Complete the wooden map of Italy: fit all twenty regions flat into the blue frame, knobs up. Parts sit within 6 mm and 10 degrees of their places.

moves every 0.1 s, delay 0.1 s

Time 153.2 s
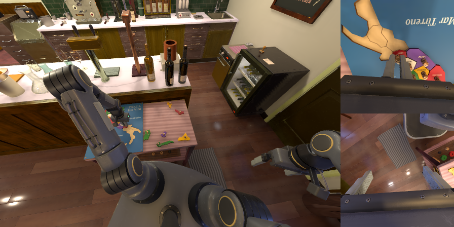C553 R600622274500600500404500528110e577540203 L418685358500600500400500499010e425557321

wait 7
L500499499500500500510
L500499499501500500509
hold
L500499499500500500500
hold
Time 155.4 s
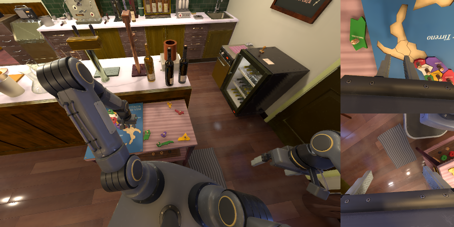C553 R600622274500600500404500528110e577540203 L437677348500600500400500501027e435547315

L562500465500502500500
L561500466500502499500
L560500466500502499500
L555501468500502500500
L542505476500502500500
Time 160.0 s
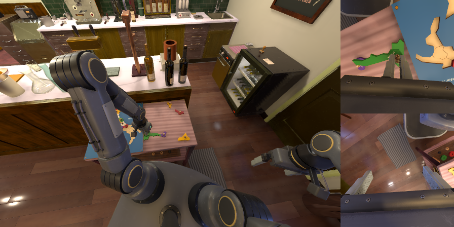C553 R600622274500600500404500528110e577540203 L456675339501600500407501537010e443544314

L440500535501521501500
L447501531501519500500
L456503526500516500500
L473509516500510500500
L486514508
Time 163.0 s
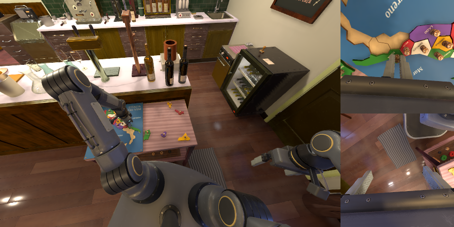C553 R600622274500600500404500528110e577540203 L425685359500600500428500569010e423558321

L500499500
hold
hold
L500496499
L500491499
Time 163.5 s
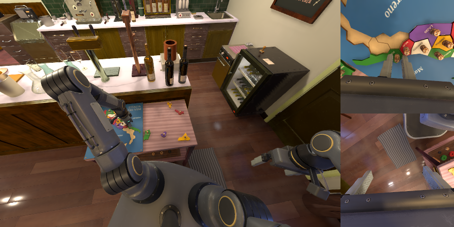C553 R600622274500600500404500528110e577540203 L425685359501600500429500570019e423558321

L501486500500499500500
L504482502500498500500
L512482508500495500508
L524487517500492500500
L536493526500487500500
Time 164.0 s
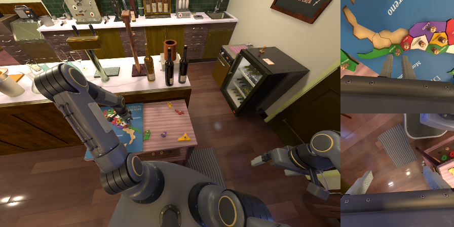C553 R600622274500600500404500528110e577540203 L427679360501600500426500567019e425554318

L545497532500484500500
L551499537500481500500
L554500539500480500500
L554500538500480500500
L553499537500481500500
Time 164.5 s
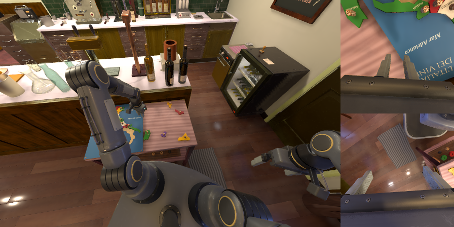C553 R600622274500600500404500528110e577540203 L449677377500600500410501544027e439558329

L553499537501481500500
L554499539501480500500
L553499539500480500500
L552499538500481500500
L552500536501482500500
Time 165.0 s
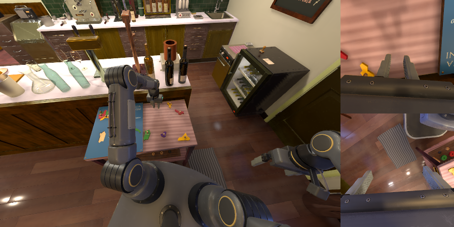C553 R600622274500600500404500528110e577540203 L476677397500600499401500511027e459568340

L550500535501482500500
L540502529501485500500
L528507521501489499500
L517510513501493499500
L507511506
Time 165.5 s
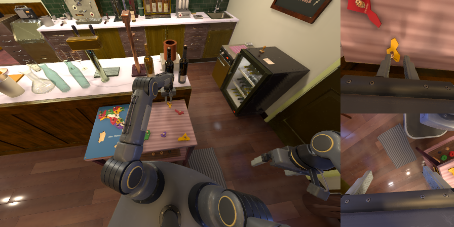C553 R599622274500600500404500528110e576540202 L499678413500600500401500483027e475585346

L501507502
L499503500
L499500500500500500500
hold
L499499499
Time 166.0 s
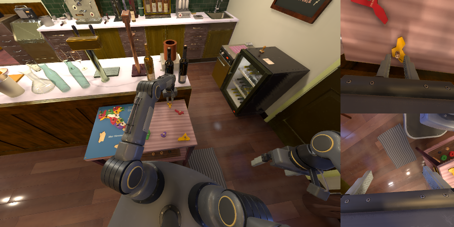C553 R599622274500600500404500528110e576540202 L501682415500600500402500480027e477590347

L499500499
L500503499
L500507499
L499509499
L499509499
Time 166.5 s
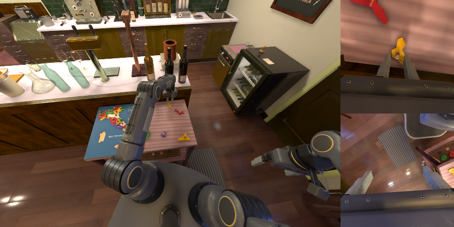C553 R599622274500600500404500528110e576540203 L501683414500600500402500480027e477591348

L499508499
L500505500
L500502500
hold
hold
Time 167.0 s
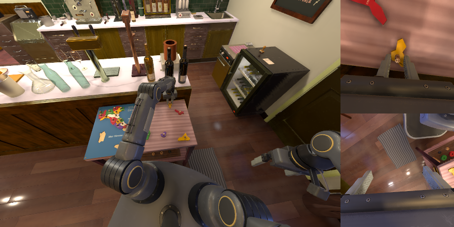C553 R599622274500600500404500528110e576540203 L501687415500600500402500480027e478593348

L499499499500500500480
hold
hold
hold
hold
hold
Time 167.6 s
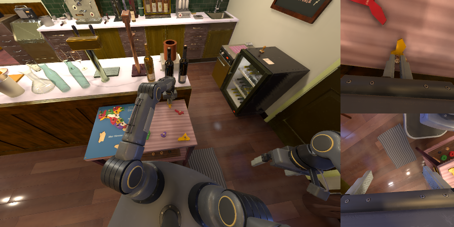C553 R599622274500600500404500528110e576540203 L501687414500600500402500480010e477593348

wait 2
L500493499
L499486499
L497477498
L493474494500499500500
L482476485500496500500
L470483476500493500500
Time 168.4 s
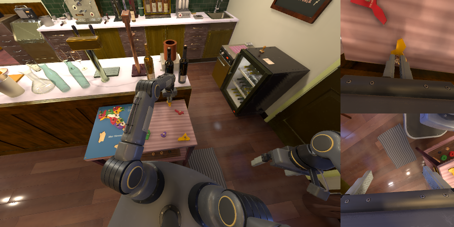C553 R599622274500600500404500528110e576540202 L499679414500600500402500479010e476587347

L459491468500491500500
L452497463500490500500
L448500460499489500500
L447500458499489500500
L447499457499489500500
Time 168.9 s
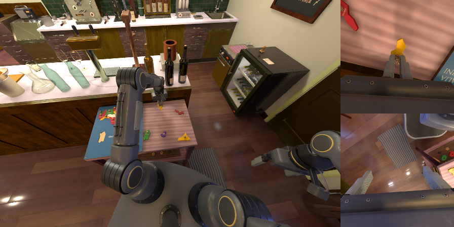C553 R599622274500600500404500528110e576540203 L479675398500600500407500464010e464567339

L447499458500489500500
L448500459500488500500e469480481
L446500458499488501500
L447499458499489500500
L447499458500489500500
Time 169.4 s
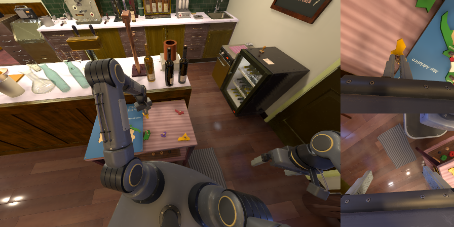C553 R600622274500600500404500528110e577540203 L453675377500600500416500446010e449555329

L448499459500489500500
L449500460499489501500
L455501464499490500500
L464503471500492500500
L478508481500495500500
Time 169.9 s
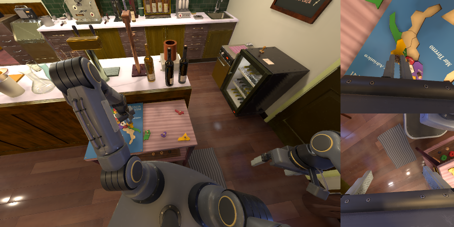C553 R600622274500600500404500528110e577540203 L427676357500600500427500431010e435549318

L489514491
L496515496
L498512499
L500506499
hold
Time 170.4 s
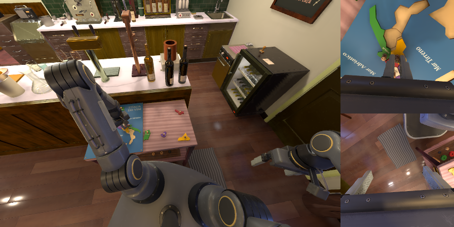C553 R600622274500600500404500528110e577540203 L420682352500600500431500428010e431552320

hold
hold
L500500500
L500502500
L500503499
L500504499
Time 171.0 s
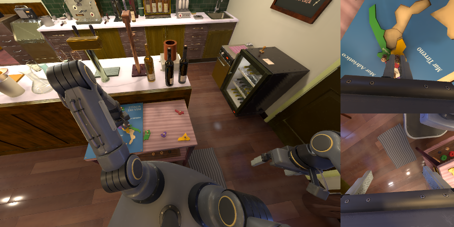C553 R600622274500600500404500528110e577540203 L421682352500600500431500428010e431553321

L500504499
L500504500
L500504500
L499503499
hold
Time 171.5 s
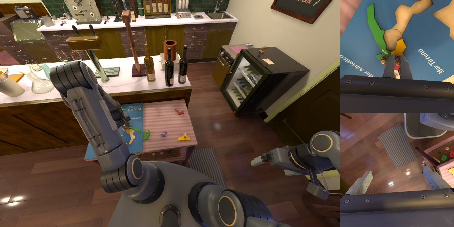C553 R600622274500600500404500528110e577540203 L421685352500600500430500428010e431555322

L499500499
hold
hold
L500499499500500500510
L500499499500500500509
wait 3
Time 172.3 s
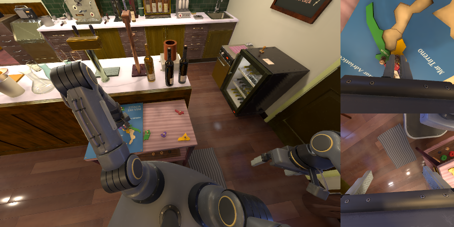C553 R600622274500600500404500528110e577540203 L420685352500600500431500428014e430555322

hold
L500497500
L500492500
L502486499500501500500
L505481498500503500500
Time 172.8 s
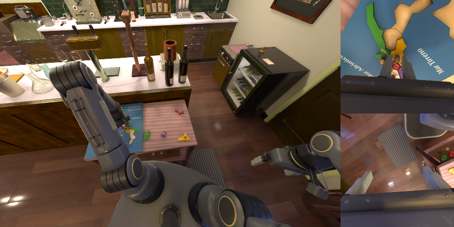C553 R600622274500600500404500528110e577540203 L420684352500600500431500428019e431554322

L515482496500509500508
L530487495501517500500
L546494493500526500500
L559498491500534500500
L567499489500538500500
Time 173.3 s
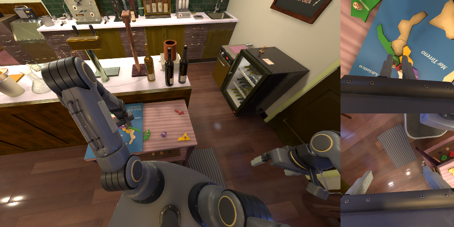C553 R600622274500600500404500528110e577540203 L431677350500600500416500445019e436548317

L568499488500539500500
L568499488500539500500
L570500489500540500500
L567500489500538500500
L563500489500537499500
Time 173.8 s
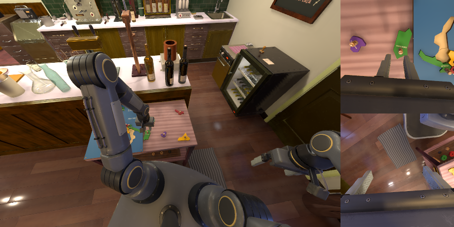C553 R600622274500600500404500528110e577540203 L466677345500600500401500511027e453546319

L553503491500531499500
L539508494500523499500
L522511496500513500500
L509510498
L502507499500501499500
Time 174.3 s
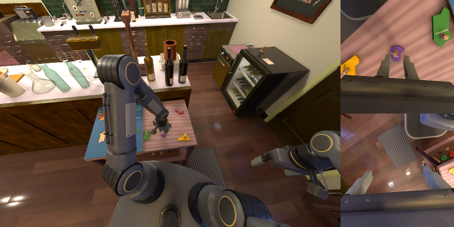C553 R600622274500600500404500528110e576540203 L489680341500600500417500556027e467549323

L500503499500500499500
hold
hold
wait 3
L498499500
hold
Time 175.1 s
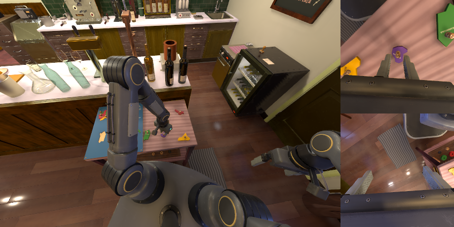C553 R600622274500600500404500528110e577540203 L490682341500600500418500557027e468550324

hold
hold
L500503499
L500506499
L500509499
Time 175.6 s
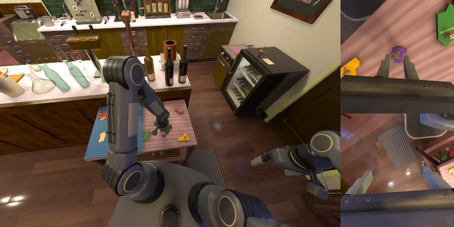C553 R600622274500600500404500528110e577540203 L490683341500600500418500557027e468550324

L499510499
L499509500
L499507500
hold
hold
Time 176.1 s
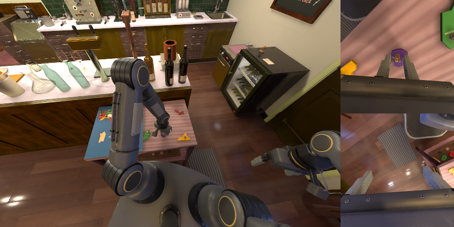C553 R600622274500600500404500528110e577540203 L490687341500600500418500557027e471553327

hold
L500500499500500500479
hold
hold
L499499499
hold
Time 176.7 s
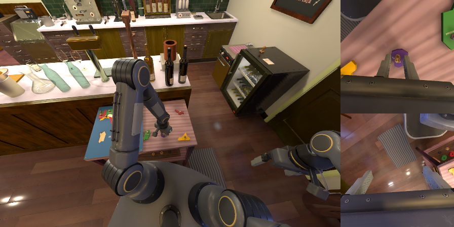C553 R600622274500600500404500528110e577540203 L490687341500600500418500557023e472554328

hold
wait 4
L500493500
L499486500
L496478500500498500500
L491474499500495500500e476483483
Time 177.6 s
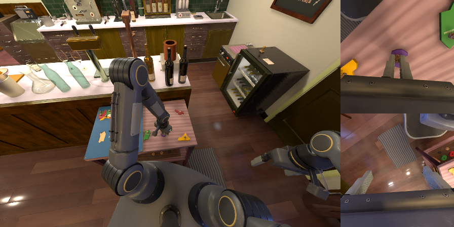C553 R600622274500600500404500528110e576540203 L490685341500600500418500557010e470552326

L478477501500487500500e472484483
L464484503500478500500e471488486
L450492505500469500500
L440496507500463500500
L435499507500460500500
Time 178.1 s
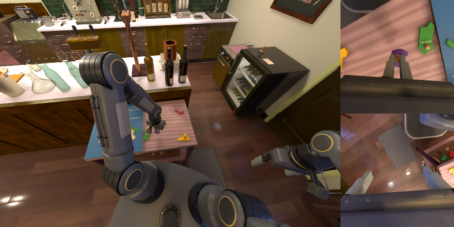C553 R600622274500600500404500528110e577540203 L477675343500600500405500531010e457545319

L434500507500460501500
L435500507500460501500
L437500507500462500500
L444501506500466500500
L455503505500472500500
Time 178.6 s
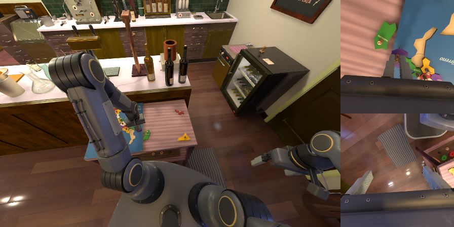C553 R600622274500600500404500528110e577540203 L444675346500600500407500462010e441545315

L472508503500482501500
L485514501500491501500
L495515500
L499512499
L500506499
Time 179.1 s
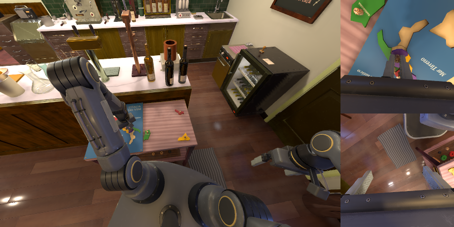C553 R600622274500600500404500528110e577540203 L431680348500600500422500437010e436549319

hold
hold
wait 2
L500500500
L500502499
L500503499500501500500
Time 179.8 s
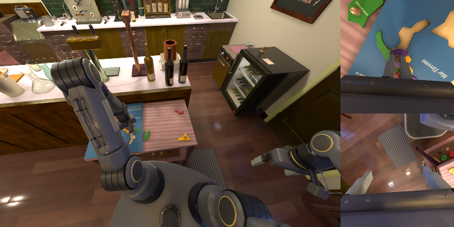C553 R600622274500600500404500528110e577540203 L431682348500600500422500438010e436550320

L500504500
L500504501500500500500
L500504500500499500500
L500504500
L500503499501501500500
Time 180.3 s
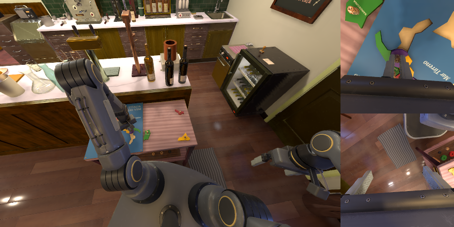C553 R600622274500600500404500528110e577540203 L431685348500600500422500438010e436552322

hold
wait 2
L500500499500500500510
L500500499500500500509
hold
L500499500
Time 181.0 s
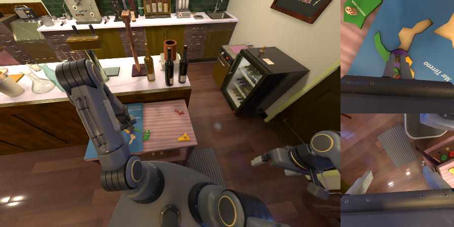C553 R600622274500600500404500528110e577540203 L431685348500600500421500438011e436553323

hold
hold
L500499499
L500494499
L500489499
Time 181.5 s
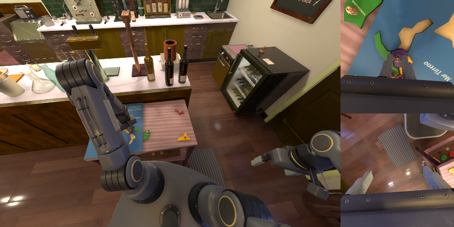C553 R600622274500600500404500528110e577540203 L431685348500600500421500438019e436553322

L503483501500501500500
L508481503500503500508
L521484509500508500500
L535491515500513500500
L550496523500519500500
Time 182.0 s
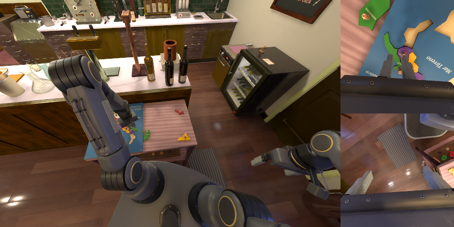C553 R600622274500600500404500528110e577540203 L437677351500600500417500444026e438548318

L559499528500522500500
L563499529500524500500
L565499529500524500500
L564499529500524500500
L564500529500524499500
